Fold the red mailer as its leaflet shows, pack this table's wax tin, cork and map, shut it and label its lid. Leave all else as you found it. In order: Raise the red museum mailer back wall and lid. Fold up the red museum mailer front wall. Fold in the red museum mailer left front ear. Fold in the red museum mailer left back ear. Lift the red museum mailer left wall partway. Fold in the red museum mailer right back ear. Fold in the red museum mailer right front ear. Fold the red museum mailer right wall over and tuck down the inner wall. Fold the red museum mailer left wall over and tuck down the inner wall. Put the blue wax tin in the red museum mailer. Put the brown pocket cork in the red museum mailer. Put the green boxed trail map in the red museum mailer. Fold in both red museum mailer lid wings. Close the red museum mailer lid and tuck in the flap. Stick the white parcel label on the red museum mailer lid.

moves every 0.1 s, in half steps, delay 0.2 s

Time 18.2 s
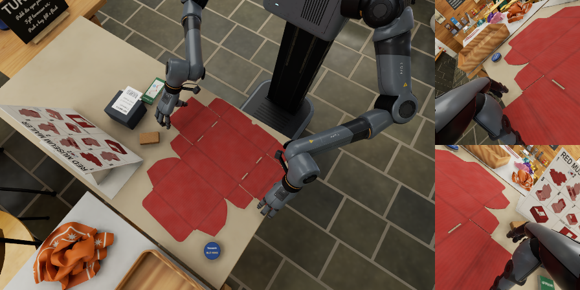C569 R447744368509599510434513426096t517487622i529606623m506607625r482607621e470695472 L541744284509599510566486573096t517513622i529394623m506393625r482393621e630689343

R502518500 L504518499
R505534503 L508532500
R509532506 L509532504
R511522513 L513522513
R522510528500496500500 L531512540500496500500
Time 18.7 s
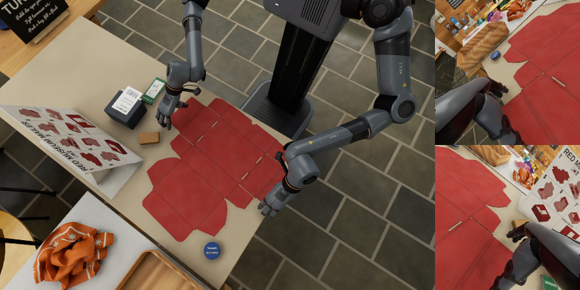C569 R448749369509599510434514426096t517487622i529606623m506607625r482607621e471696473 L542749284509599511566486574096t517513622i529394623m506393625r482393621e630690345

R534508545502494499500e501494546 L552510568502492500500
R538508554503492497500m500495501 L562508583502492499500m500505502
R540506555503492497500 L564508585503492497500m500506502e576492543
R538506554503492497500m500494502 L564506583505490497500m500507502
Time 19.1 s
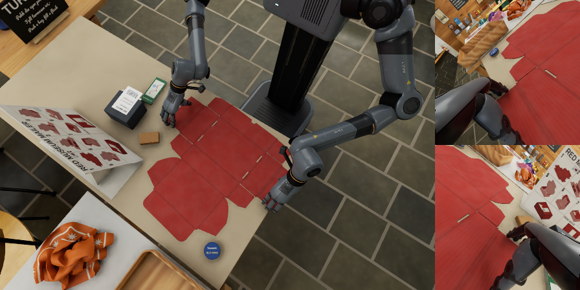C569 R453750375508599509436512424096t517487622i529607623m506611623r482607621e472695481 L549750293507599509564488576096t517513622i529393623m506389623r482393621e643692352

R539506553503492497500m500494502 L563506581505490497500
R538506554503490497500 L563508581505492497500m500507501
R539506553503492497500m500493502 L561506579505492497500i500501500
R531506542 L545506560
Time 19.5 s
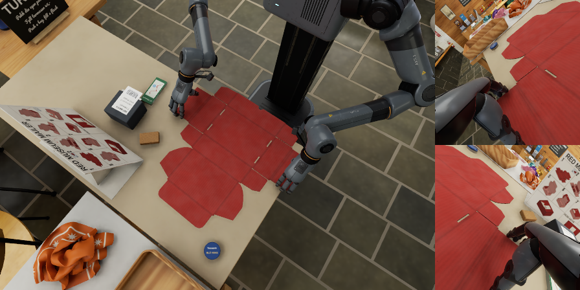C569 R461750386507599510441512420096t517487622i529607623m506609624r482607621e475693493 L562750311507599509559489580096t517513622i529393623m506391624r482393621e658689363

R520506529505498497500 L525506535m500505501
R509508514m500495501 L509506514
R503508505 Li500501501m500503501
Lm500502501
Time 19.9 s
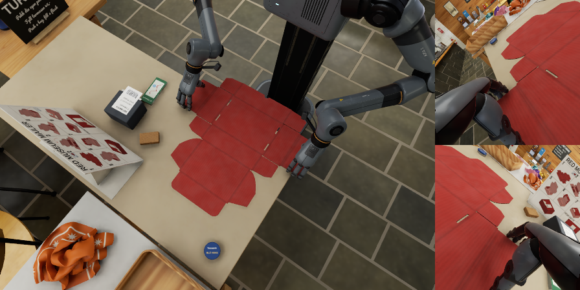C569 R466750393507599510444512418096t517487622i529606623m506607625r482607621e477691499 L570750321507599510557488581096t517513622i529394623m506395625r482393621e664686370

L501502502i500501500
R507502504 L501500502502502499500m500501501
R528478496500492498500 L502488500499512504500
R555456486496484501500 L500474498498524510500i500499500m500500501
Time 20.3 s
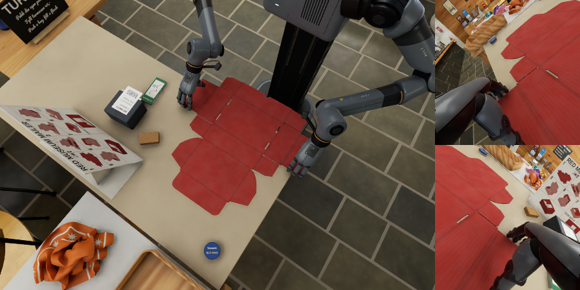C569 R467750394507599511444513418096t517487622i529606623m506606625r482607621e477691499 L570750322508599511557487581096t517513622i529395623m506395625r482393621e664686369

R583460479493482502500m500502500 L499466494497530514500m500499500
R601482475491480502500m500504499 L499468485495532513500m500498499
R609496473491480502500e520530478 L497476479495532513500m500498499
R609500473493480502500 L494480472495530513500m500498499
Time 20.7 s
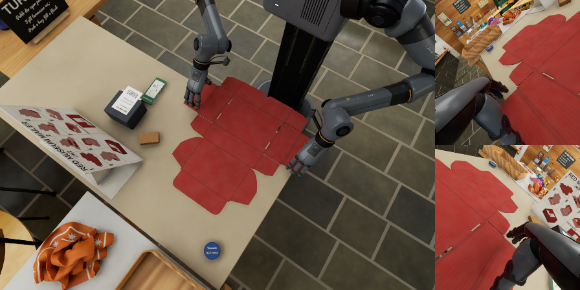C569 R480743390505600507453509412096t517487622i529606623m506604626r482607621e478693498 L570745321502600508571493570096t517513622i529394623m506395626r482393621e669677367

R609500473493480502500 L495484468495530513500
R609502473491482502500 L495486468495530513500
R609506473491482502500 L495488470495530513500
R607512472491480502500 L495488470497530514500
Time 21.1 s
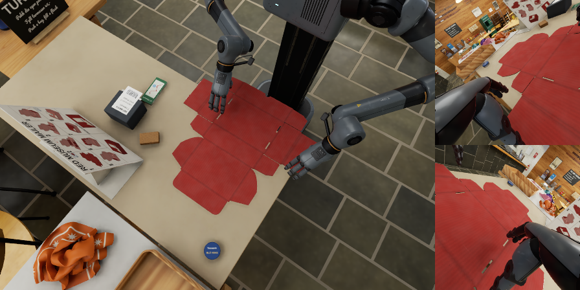C569 R504743384501600502466503406096t517487622i529606623m506607625r482607621e484701491 L569741315494600504586503551096t517513622i529394623m506393625r482393621e670666361

R604518471491480502500e531532458 L496490466497530514500
R595522472493482502500e528528459 L498490465495528513500
R560526482496488501500 L498490465495526511500e484490480
R522528493496496499500 L495490468495528511500e487532493
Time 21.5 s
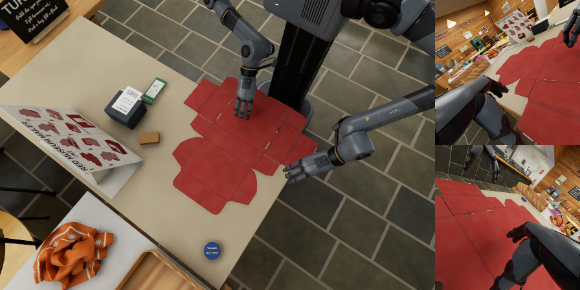C569 R527746378499600496480496402096t517487622i529606623m506607625r482607621e492709482 L568739307485599503594513530096t517513622i529394623m506393625r482393621e666653351

R503526503488500507500 L494492472495532513500e488550499
R502520509476500515500 L495490470495532513500
R502516509471500520500 L495492468497532514500
R502518507468500521500 L498494467495532513500
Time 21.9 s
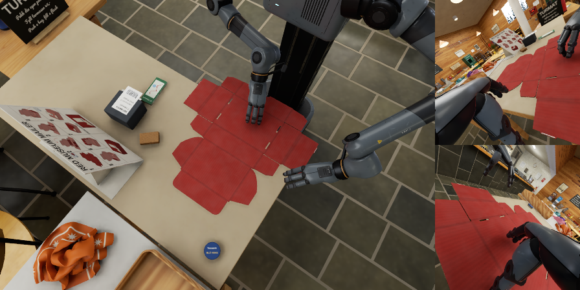C569 R532751376495599489484488402096t517487622i529606623m506607625r482607621e495709485 L567737300477597503597523509096t517513622i529394623m506393625r482393621e663662350

R503518505468500521500 L500496465495530513500
R501518504471500520500 L500496467495528511500
R500512502481500512500 L499498479498520508500
hold
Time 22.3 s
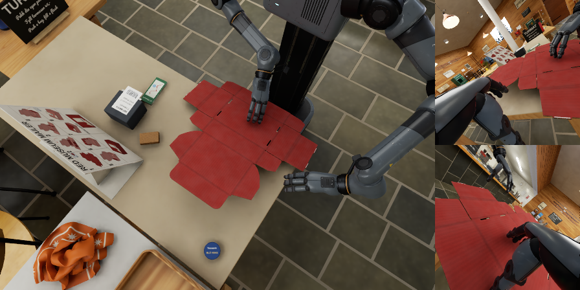C569 R532755377478591465488462408096t517487622i529606623m506607625r482607621e498709491 L566735292467594507593533483096t517513622i529394623m506393625r482393621e656673348

R498502501498500501500
R498502501
R498502500
hold
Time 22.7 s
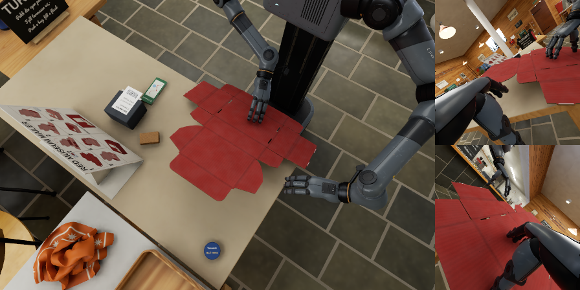C569 R533755377476589461490458410096t517487622i529606623m506607625r482607621e499709492 L566735291466594508592535480096t517513622i529394623m506393625r482393621e654674347

hold
Lt504498501i500498499
Lt530479503i501489495m500493499r500498499
Rt501501500m500501500 Lt555449492i502479488m500481495r499488495
Lt556422472i503472481m500470490r498480491
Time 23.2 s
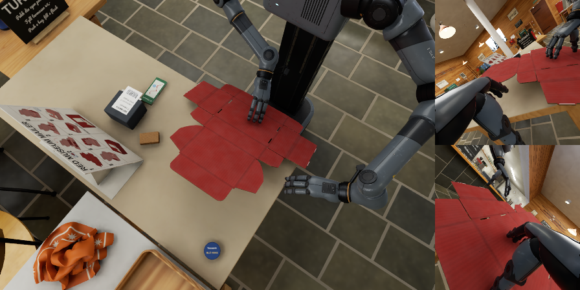C569 R532755377476589461490458410096t517487622i529606623m506607625r482607621e499709492 L566735291466594508592534480096t525509623i529391622m506392625r482393621e654674347

Lt523411455i503476481m500464480r497468480
Rt500502501 Lt489429459m500477485r498479485
Lt476459476r499488490
Li500497496m500494494r499493493
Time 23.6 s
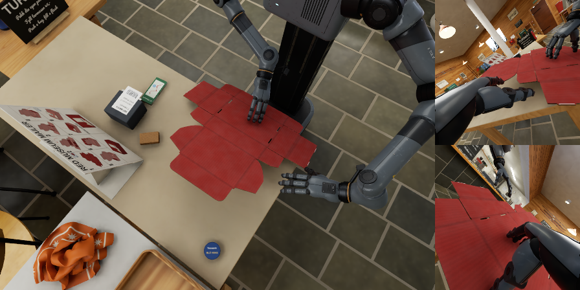C569 R532755377476589462490458410096t517486621i529606623m506607625r482607621e499709492 L566735291466594508592534480040t577414583i533361601m506353608r479362604e654674347

Lt491494498i500497496
L495516495497502503500
L487550485491508512500r500500499
Rm500499500 L480578479488512518500t501500499
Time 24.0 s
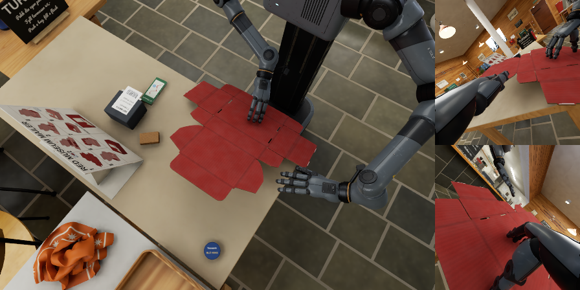C569 R532755377476589461490458410096t517487622i529606623m506608625r482607621e499709492 L566735291466594507592535480028t559398575i533358597m506348602r478356597e653675347

L477588476487512520500t500500499
L477584476488512518500
L477578476488512516500t499500500
L471566485488510514500
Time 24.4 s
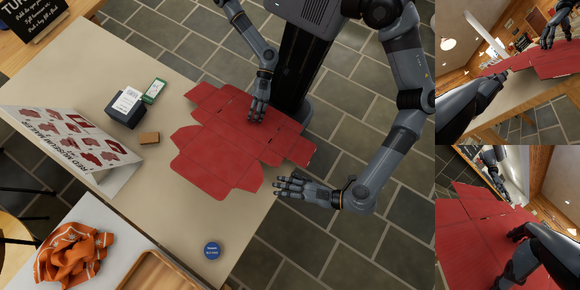C569 R532755377476589462489458410096t517487622i529606623m506607624r482607621e499709492 L562751286454589503584544469028t559397574i533357596m506347602r478356597e637688346

L446538510492506508500
L425510529
L416496540
R498500500505500497500 L414494541
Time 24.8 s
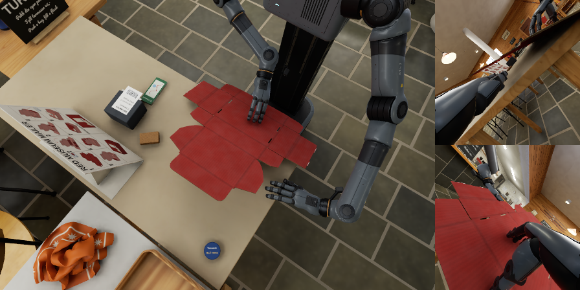C569 R532755377476589462489458410096t517487622i529606623m506607624r482607621e499709492 L551762285447585501578549461028t558397574i533357596m506347602r478356597e623692344

R500488498522500485500e496504491 L410496540
R500480498540500472500e490506475 L420496534
R499480494545500468500e485508459 L452496521
R499486494540498472500
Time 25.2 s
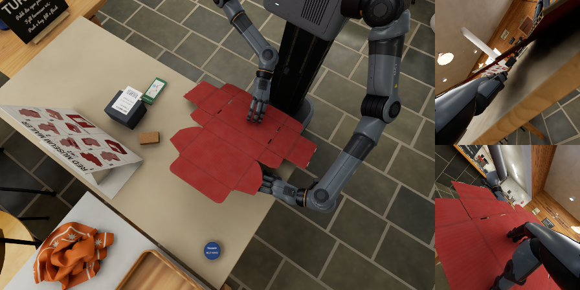C569 R532753377486596476485474405096t517488622i529606623m506607624r482607621e498709489 L531761295447585501578549461028t558397574i533357596m506347602r478356597e621696347

R504510501520498484500t500499500
R505532503503500495500 L500496498498502501500
R503534505m500500501 L493484494488510505500
R503528505m500499502 L486470488477518511500
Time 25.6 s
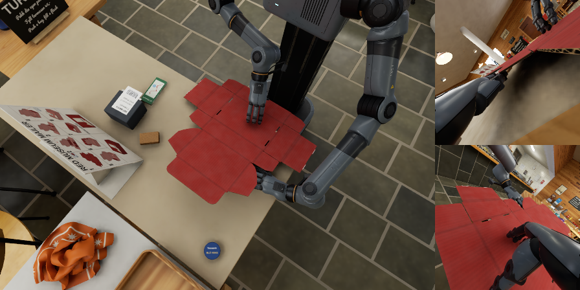C569 R533752377498600491484490402096t517488622i529606623m506608623r482607621e496710485 L529761296447585500578549461028t558397574i533358597m506347602r478356597e620696347

Rm500498503 L481464485472522512500
Rm500497503 L484462490472524512500
L497460505474526514500
R501526502509498496500m500497503 L507462520473528518500i500498498
